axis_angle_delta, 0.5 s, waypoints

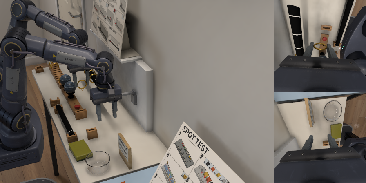R 392 -407 180, -1 0 -100, -100 -1 1, 50. L 387 -47 155, -1 0 -100, -100 -2 1, 46. Base. Camera 32 -1609 954, 33 82 -47, 92 -38 -2

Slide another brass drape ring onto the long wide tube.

right position: 0.0 0.0 0.0
left position: 2.4 -12.3 -0.6; rotation: -0.86 -0.50 -0.11 0.5; gripper: 4.0
base: 0.0 0.0 0.0
